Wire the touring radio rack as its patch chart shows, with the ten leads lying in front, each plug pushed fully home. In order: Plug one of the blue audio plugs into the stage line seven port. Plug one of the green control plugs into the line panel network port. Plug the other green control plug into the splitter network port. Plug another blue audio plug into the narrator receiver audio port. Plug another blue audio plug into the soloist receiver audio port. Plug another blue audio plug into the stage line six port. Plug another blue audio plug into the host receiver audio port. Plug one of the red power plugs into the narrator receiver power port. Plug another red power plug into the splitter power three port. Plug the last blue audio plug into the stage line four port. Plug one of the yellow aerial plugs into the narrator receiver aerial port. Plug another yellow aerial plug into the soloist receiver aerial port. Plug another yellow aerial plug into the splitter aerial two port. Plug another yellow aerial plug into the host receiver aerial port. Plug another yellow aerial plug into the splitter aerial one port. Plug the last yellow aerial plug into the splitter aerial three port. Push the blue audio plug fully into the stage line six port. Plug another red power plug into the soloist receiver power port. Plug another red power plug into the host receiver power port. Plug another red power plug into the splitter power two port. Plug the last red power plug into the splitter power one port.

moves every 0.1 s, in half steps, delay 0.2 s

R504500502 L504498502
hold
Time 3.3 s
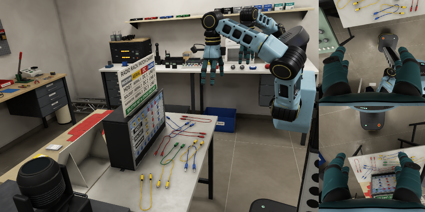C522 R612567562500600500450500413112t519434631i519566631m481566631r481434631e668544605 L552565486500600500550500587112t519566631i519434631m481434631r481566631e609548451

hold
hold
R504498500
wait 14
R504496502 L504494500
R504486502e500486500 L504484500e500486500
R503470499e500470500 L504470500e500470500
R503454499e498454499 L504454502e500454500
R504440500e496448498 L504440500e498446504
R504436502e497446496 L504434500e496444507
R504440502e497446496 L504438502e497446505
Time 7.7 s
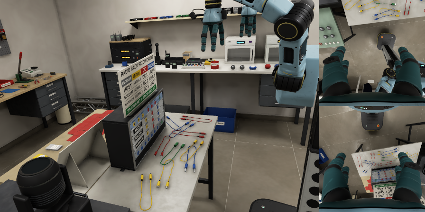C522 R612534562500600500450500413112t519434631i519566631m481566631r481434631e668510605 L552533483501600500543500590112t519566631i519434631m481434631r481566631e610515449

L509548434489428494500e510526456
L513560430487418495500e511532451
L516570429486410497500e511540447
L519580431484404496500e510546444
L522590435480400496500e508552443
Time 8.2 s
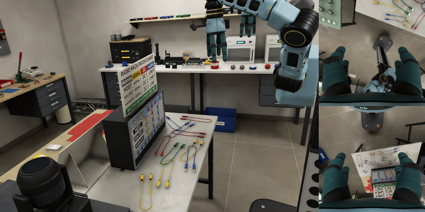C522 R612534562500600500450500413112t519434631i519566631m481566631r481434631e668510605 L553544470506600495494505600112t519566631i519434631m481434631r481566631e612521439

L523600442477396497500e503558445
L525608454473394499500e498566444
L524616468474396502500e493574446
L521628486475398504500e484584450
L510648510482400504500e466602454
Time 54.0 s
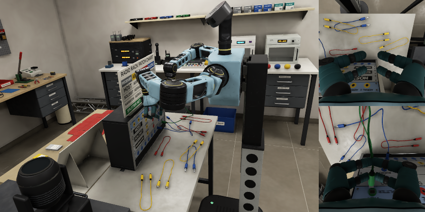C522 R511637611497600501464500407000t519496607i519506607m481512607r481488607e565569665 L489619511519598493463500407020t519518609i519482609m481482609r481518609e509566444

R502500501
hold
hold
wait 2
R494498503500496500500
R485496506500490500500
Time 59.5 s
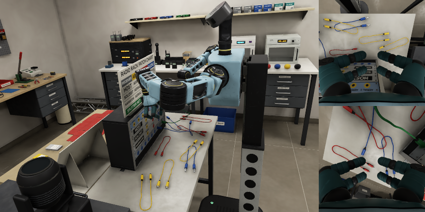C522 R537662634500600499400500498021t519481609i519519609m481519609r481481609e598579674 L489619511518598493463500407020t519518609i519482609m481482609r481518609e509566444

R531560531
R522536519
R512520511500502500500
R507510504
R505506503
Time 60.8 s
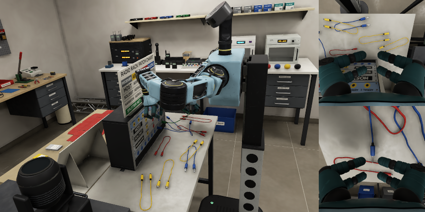C522 R545678642500600500403500526021t519481609i519519609m481519609r481481609e602582673 L489619511518598493463500407020t519518609i519482609m481482609r481518609e509566444

hold
hold
R498518487
R493540476
R487566461502500501500e433530493
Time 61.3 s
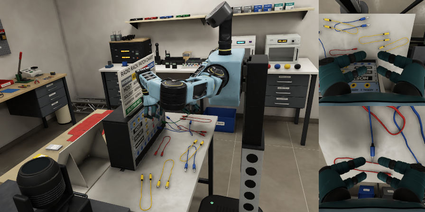C522 R545678641500600500404500526021t519481609i519519609m481519609r481481609e601582673 L489619511518598493463500407020t519518609i519482609m481482609r481518609e509566444

R486582451e423540487
R489580458e435542485
R495566472e453536486
R500544487
R502526496
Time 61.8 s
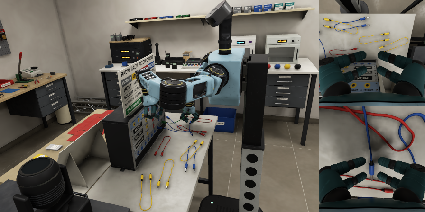C522 R542694633501600501404500526021t519481609i519519609m481519609r481481609e588590671 L489619511519598493463500407020t519518609i519482609m481482609r481518609e509566444

R503514499
R502510501
R501508498
R501506498
hold
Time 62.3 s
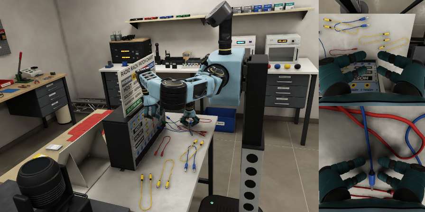C522 R542698633500600500404500526021t519481609i519519609m481519609r481481609e586592670 L489619511518598493463500407020t519518609i519482609m481482609r481518609e509566444

hold
Rt500504501i500496501m500495501r500504501
hold
Rt500504501i500496501r500504501
Rt500505500i500495500m500495500r500505500
Rt500505500i500495500m500495500r500505500
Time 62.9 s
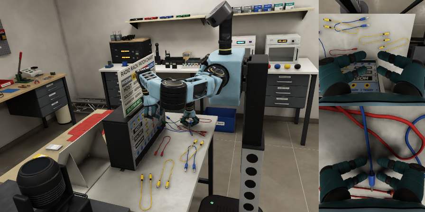C522 R542698633500600500404500526014t519485609i519515609m481515609r481484609e586592670 L489619511518598493463500407020t519518609i519482609m481482609r481518609e509566444

Rt500505500i500495500m500501500r500499500
Rt500505500i500495500m500501500r500499500
Rt500505500i500495500
Rt500504501i500496501
Rt500502499i500496498m500496498r500504498
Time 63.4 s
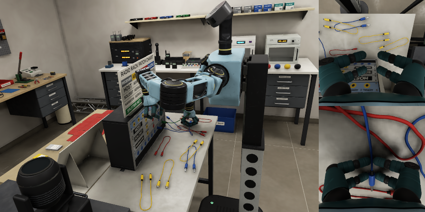C522 R542698633500600501403500526001t519492609i519509609m481514609r481486609e586592670 L489619511518598493463500407020t519518609i519482609m481482609r481518609e509566444

Rt500507494i500488491m500487492r500513492
Rt500512489i500482483m500481485r500519485
R502502501t500513488i500481482m500481483r500519483
R502490501
R505476498t500512490r500518484
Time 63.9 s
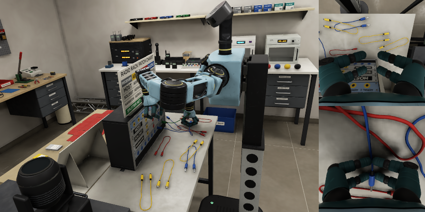C522 R542698633500600500403500526000t519493608i519507608m481512608r481488608e586592670 L489619511518598493463500407020t519518609i519482609m481482609r481518609e509566444

R515456490
R531442476500496500500i500483484
R550428450500480500500
R565422422500464500500
R565422394503444499500e493492501
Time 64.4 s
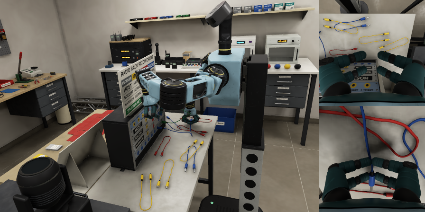C522 R545691630500600501403499525000t519493608i519507607m481512608r481488608e591589672 L489619511519598493463500407020t519518609i519482609m481482609r481518609e509566444

R550430375503432499500i500484485m500481484e447506492
R522444364503422499500e393520476
R495458363503418499500
R462470373503414499500
R437478386502412501500
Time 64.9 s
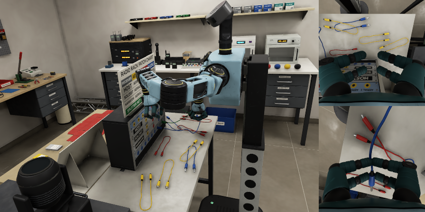C522 R555676607499600502402499481000t519495607i519506607m481512608r481488608e579590669 L490619511518598493463500407020t519518609i519482609m481482609r481518609e509566444

R411482408500414500500
R392484435499416502500
R378486473499422502500e431462456
R373488508501430503500e455456473
R378490541501442503500e481458494
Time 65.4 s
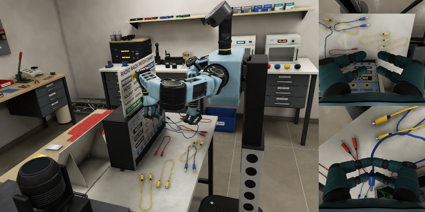C522 R538672586498600503433500426000t519495607i519506607m481512608r481488608e553590654 L489619511518598493463500407020t519518609i519482609m481482609r481518609e509566444

R392492560499454502500e500466509
R417494560499472502500
R442498548
R465500531
R482502517
